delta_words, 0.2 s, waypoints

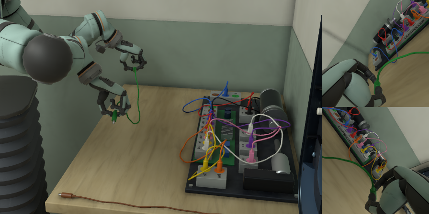R -112 497 1067, 5 99 -14, 99 -7 -12, 2, tips 15 27 91, 15 47 92, 5 37 54. L -80 497 1437, 12 98 15, -98 14 -11, 3, tips 15 -27 90, 15 -47 92, 6 -38 53. Base. Camera 1484, 0 40 92, 100 -1 0

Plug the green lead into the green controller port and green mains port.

R right 4 up 10 away 6 tipaway 5 cw 1 tipright 1 close 2t502519488i504482487m500501500 L up 11 near 6 tipnear 4 ccw 2 tipright 1 close 3t502484491i504516488m500500500 B500500500
